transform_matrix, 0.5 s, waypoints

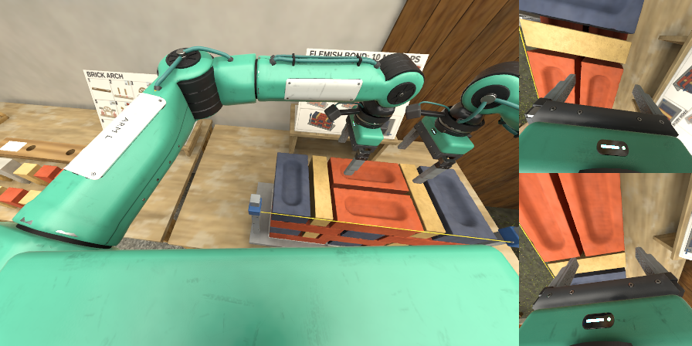R 414 -429 355, -1 0 -100, 99 -13 -1, 110. L 441 -254 357, 1 0 -100, 99 -14 1, 110. Base. Head -1 56. Camera 125 -5 736, 56 -1 -83, -1 -100 0
right matrix: 0.134 0.991 -0.008 0.414 0.991 -0.134 0.001 -0.429 0.000 -0.008 -1.000 0.355; gripper: 0.110
left matrix: 0.141 0.990 0.006 0.441 0.990 -0.141 0.001 -0.254 0.001 0.006 -1.000 0.357; gripper: 0.110
base: 0.000 0.000 0.000
head: -0.014 0.976

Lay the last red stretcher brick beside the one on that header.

right matrix: 0.133 0.991 -0.011 0.436 0.991 -0.133 -0.001 -0.426 -0.003 -0.011 -1.000 0.420
left matrix: 0.142 0.990 0.005 0.461 0.990 -0.142 0.003 -0.262 0.004 0.004 -1.000 0.419
